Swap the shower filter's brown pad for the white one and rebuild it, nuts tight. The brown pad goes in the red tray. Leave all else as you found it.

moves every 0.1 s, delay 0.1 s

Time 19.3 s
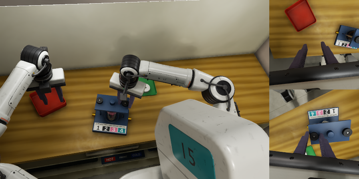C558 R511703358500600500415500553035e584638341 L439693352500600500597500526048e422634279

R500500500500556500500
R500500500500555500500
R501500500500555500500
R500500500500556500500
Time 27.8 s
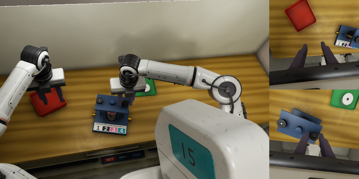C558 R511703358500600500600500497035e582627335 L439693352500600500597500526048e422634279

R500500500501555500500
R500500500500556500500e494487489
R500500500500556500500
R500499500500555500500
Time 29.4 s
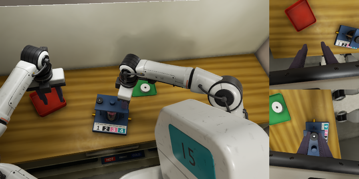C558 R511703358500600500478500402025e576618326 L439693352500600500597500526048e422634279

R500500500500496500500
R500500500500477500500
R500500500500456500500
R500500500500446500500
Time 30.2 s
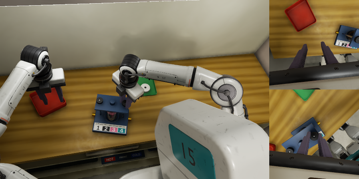C558 R511703358500600500582500443025e580624333 L439693352500600500597500526048e422634279

R500499500499445500500e504508507
R500499500499444500500
R500499500499444500500
R500499500499445500500
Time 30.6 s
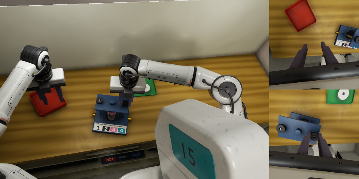C558 R511703358500600501597500523025e582628336 L439693352500600500597500526048e422634279

R500499500499445500500
R500499499499444500500
R500499499499444500500
R500499499499445499500
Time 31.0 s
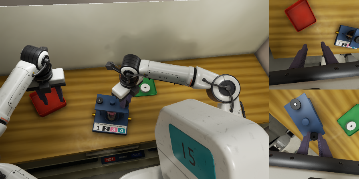C558 R511703358500600500548500587025e584633339 L439693352500600500597500526048e422634279

R500499500500445499500e499507503
R500499500500444500500
R500499500500444500500
R500499500500444500500
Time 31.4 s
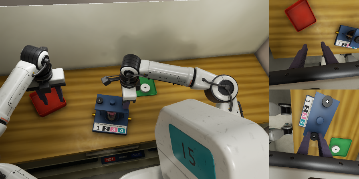C558 R511703358500600500468500595025e584637341 L439693352500600500597500526048e422634279

R500499500500444500500
R500499500500445500500
R500499500500445500500e499506502
R500499500500444499500
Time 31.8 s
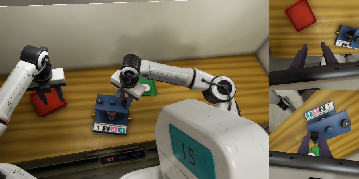C558 R511703358499600500408499540025e584640342 L439693352500600500597500526048e422634279

R500499500500444499500
R500499500500444500500
R500499500500444500500
R500499500500445499500
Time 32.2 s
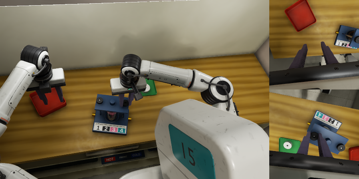C558 R511703358499600500409500458025e584644343 L439693352500600500597500526048e422634279

R500499500500449500500e498500500
R500497500500467500500
R500495500
R500494500
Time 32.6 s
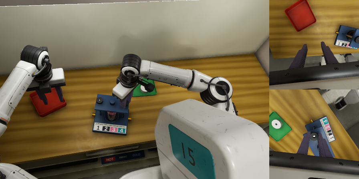C558 R511703358500600500440500420025e584644343 L439693352500600500597500526048e422634279

hold
R500494499
R500494499500500500500
R500495499
R500497499
R500499499500500500510
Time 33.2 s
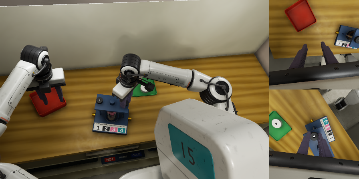C558 R511703358500600500440500420025e584644343 L439693352500600500597500526048e422634279

R500499499
hold
hold
hold
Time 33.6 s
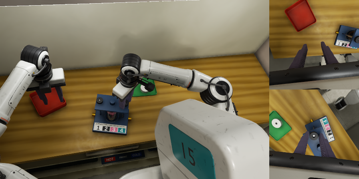C558 R511702358500600500440500420035e584644343 L439693352500600500597500526048e422634279

hold
hold
R500501500
hold
R500501500500504500500
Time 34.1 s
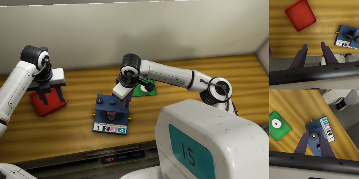C558 R511702358500600500440500420035e584644343 L439693352500600500597500526048e422634279

R500500500500523500500
R500500500500544500500
R500500500500554500500
R500500500500555500500
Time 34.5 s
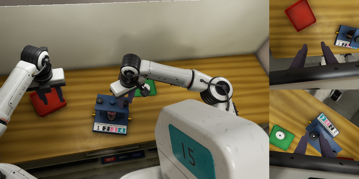C558 R511703358500600500407500463035e584643343 L439693352500600500597500526048e422634279

R500499500500555500500
R500500500500556500500
R500500500500556500500
R500500500500556500500
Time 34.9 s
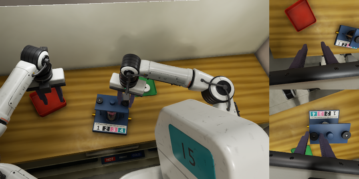C558 R511703358500600500410500544035e584640342 L439693352500600500597500526048e422634279

R500500500500556500500e500490496
R500500500500555500500
R500499500500555500500
R500500500500556500500
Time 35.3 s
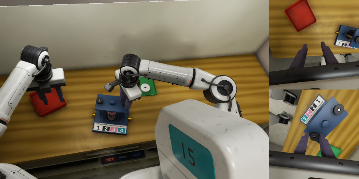C558 R511703358500600500472500596035e584637340 L439693352500600500597500526048e422634279

R501500500501556500500
R500500500501555500500
R500500500500555500500e499488494
R500500500500556500500
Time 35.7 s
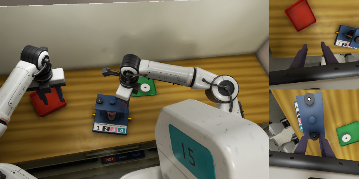C558 R511703358500600500553500585035e583632339 L439693352500600500597500526048e422634279

R500499500500556500500
R500500500500555500500
R500500500501555500500
R500500500501556500500
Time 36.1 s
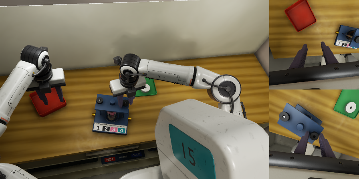C558 R511703358500600500598500518035e582628336 L439693352500600500597500526048e422634279

R500499500500556500500
R500500500500556500500e495488490
R500500500500555500500
R500500500500555500500
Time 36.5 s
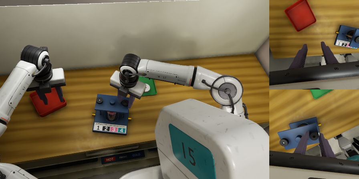C558 R511702358500600500579500439035e580623332 L439693352500600500597500526048e422634279

R500500500500556500500
R500500500500556500500
R500500500500555500500
R500500500500551500500
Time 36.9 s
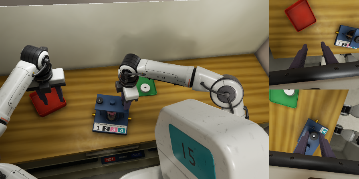C558 R511703358500600500507500400035e578619328 L439693352500600500597500526048e422634279

R500500500500532499500
R501500500500512499500
hold
R500500500500499500465
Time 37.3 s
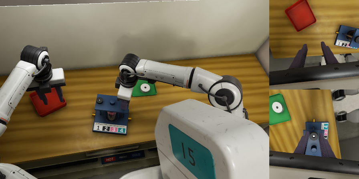C558 R511703358500600500478500403035e576618326 L439693352500600500597500526048e422634279

hold
R500500500500500500500
hold
hold
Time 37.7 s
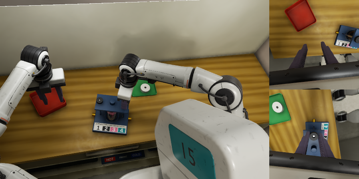C558 R511703358500600500478500402027e576618326 L439693352500600500597500526048e422634279

hold
R500500500500496500500
R500500500500477500500
R500500500500456500500
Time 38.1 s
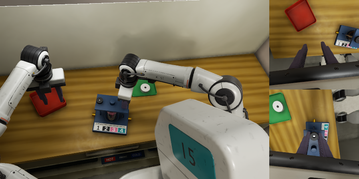C558 R511703358500600500493500400027e577619327 L439693352500600500597500526048e422634279

R500500499499446501500
R500500499499444500500
R500500499499444500500e505508508
R500500499499445500500
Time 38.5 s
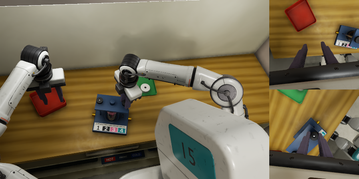C558 R511702358500600500568500427027e580623332 L439693352500600500597500526048e422634279

R500500499499445500500
R500500499499444500500
R500500499499444500500
R500500499499445500500
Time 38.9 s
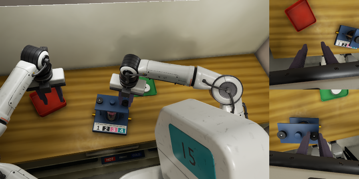C558 R511702358500600501600500502027e582627335 L439693352500600500597500526048e422634279

R500500499499445500500
R500500499499444499500
R500499499499444499500
R500499499499445499500
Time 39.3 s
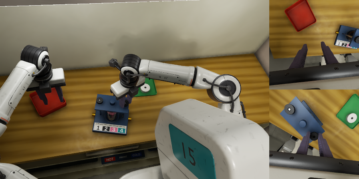C558 R511702358500600500566500576027e583632339 L439693352500600500597500526048e422634279

R500499500500445500500e500506503
R500499500500444500500
R500499500500444500500
R500499500500445500500
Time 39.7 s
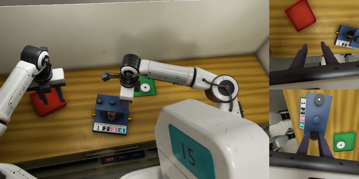C558 R511702358500600500488500599027e584636340 L439693352500600500597500526048e422634279

R500499500500445500500
R500499500500444500500
R500499500500444500500
R500499500500444500500
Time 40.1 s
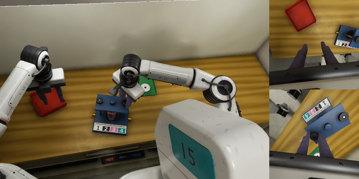C558 R511702358500600500418500558027e584640342 L439693352500600500597500526048e422634279

R500499500500444500500e498505502
R500499500500445499500
R500499500500445500500
R500499500500444500500
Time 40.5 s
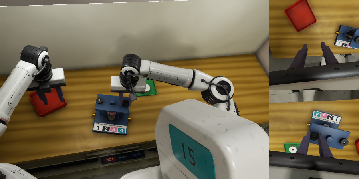C558 R511702358499600500402499478027e584643343 L439693352500600500597500526048e422634279

R500499500500444499500
R500499500500448500500
R500497500500468500500
R500495500500488499500
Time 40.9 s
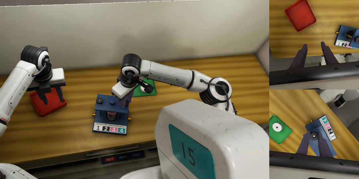C558 R511702358500600500439500421027e584645344 L439693352500600500597500526048e422634279

hold
R500494499
hold
hold
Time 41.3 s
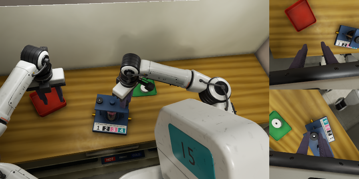C558 R511702358500600500441500419027e584645344 L439693352500600500597500526048e422634279

R500497500
R500499500500500500510
R500500499500500500508
R500499499
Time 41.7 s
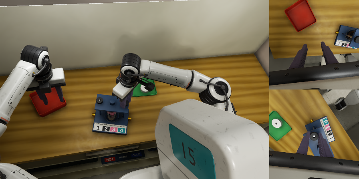C558 R511702358500600500441500419027e584645344 L439693352500600500597500526048e422634279

hold
hold
hold
hold
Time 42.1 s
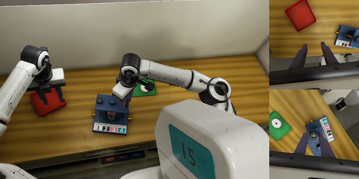C558 R511702358500600500441500419035e583645344 L439693352500600500597500526048e422634279

hold
hold
R500501500500524500500e501495499
R500501500500547500500
R500500500501555500500
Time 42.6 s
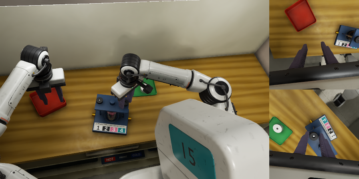C558 R511702358500600500417500444035e584643343 L439693352500600500597500526048e422634279

R500500500501555500500
R500500500500556500500
R500500500500556500500
R500500500500555500500e501490496
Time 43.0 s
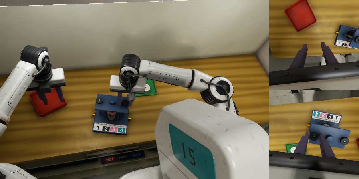C558 R511702358501600500403500524035e584641342 L439693352500600500597500526048e422634279

R500500500500555501500
R500499500500556500500
R501500500500556500500
R500500500501556500500
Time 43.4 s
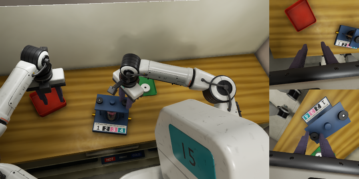C558 R511702358500600500453500588035e584637341 L439693352500600500597500526048e422634279

R500500500500556500500
R500500500500555500500
R500500500500555500500
R500500500501556500500e499489494
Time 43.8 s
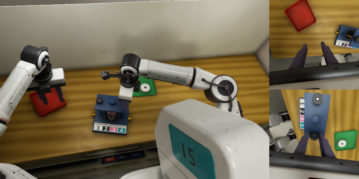C558 R511702358500600500534500594035e583634340 L439693352500600500597500526048e422634279

R500500500501556500500
R500500500500555500500
R500500500500555500500
R500500500500556500500
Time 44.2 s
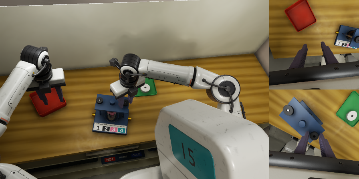C558 R511702358500600500593500538035e582630337 L439693352500600500597500526048e422634279

R500500499500556500500e497487492
R500500500501555500500
R500500500501555500500
R500500500500556500500
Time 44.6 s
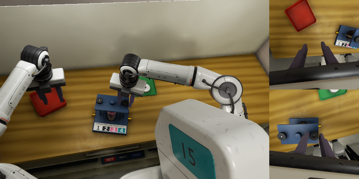C558 R511702358500600500590500457035e581625334 L439693352500600500597500526048e422634279

R500500500500556500500
R500500500500555500500
R500500500500555500500
R500500500500556500500
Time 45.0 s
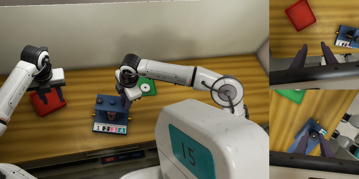C558 R511703358500600500528500404035e579621330 L439693352500600500597500526048e422634279

R500500500500552500500
R500500500500532500500
R500500500500511500500
hold
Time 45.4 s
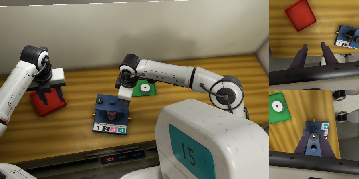C558 R511703358500600500478500402035e577618327 L439693352500600500597500526048e422634279

R500500500500500500465
hold
hold
hold
hold
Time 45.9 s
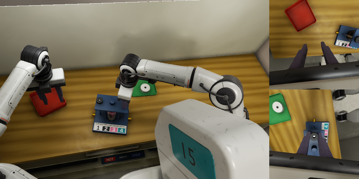C558 R511703358500600500478500402025e577618327 L439693352500600500597500526048e422634279

hold
R500500499500496500500
R500500499500476500500e501502502
R500500499500456500500
R500500499499447500500
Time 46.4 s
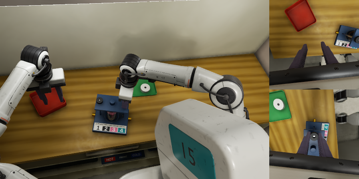C558 R511702358500600500502500400025e578619328 L439693352500600500597500526048e422634279

R500500499499444500500
R500500499500444500500
R500500499500445500500
R500500499499445500500
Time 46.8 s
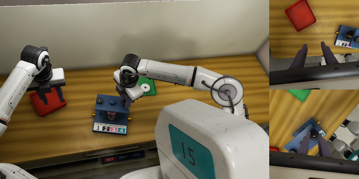C558 R511702358500600500575500434025e581624333 L439693352500600500597500526048e422634279

R500500500499444500500
R500500500500444500500
R500500500500444500500
R500500500500445500500e501508505
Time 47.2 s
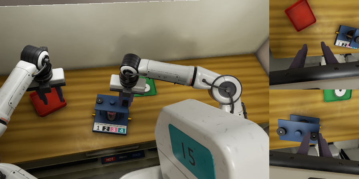C558 R511702358500600500599500512025e583630337 L439693352500600500597500526048e422634279

R500500500499445500500
R500499500500444500500
R500499500500444500500
R500500499500445500500
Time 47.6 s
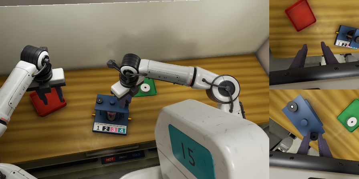C558 R511702358500600500557500582025e583633339 L439693352500600500597500526048e422634279

R500500500499445500500
R500500500499444500500
R500500500500444500500e500506503
R500500500500445500500
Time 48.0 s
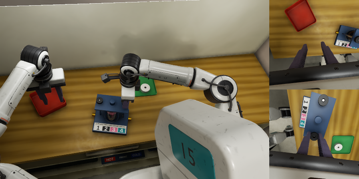C558 R511702358500600500477500597025e584637341 L439693352500600500597500526048e422634279

R500500500500445500500
R500500500500444500500
R500500500500444500500
R500500500500444500500
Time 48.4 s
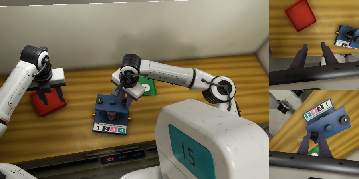C558 R511702358500600500413500548025e584641342 L439693352500600500597500526048e422634279

R500500500500445500500
R500500499500445500500e499503501
R500500500500444499500
R500499500500444500500
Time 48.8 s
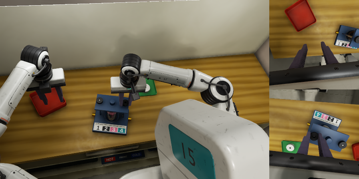C558 R511702358500600500405500468025e584643343 L439693352500600500597500526048e422634279

R500499500500448500500
R500498500500468500500
R500496500500489500500
R500497500500498500500
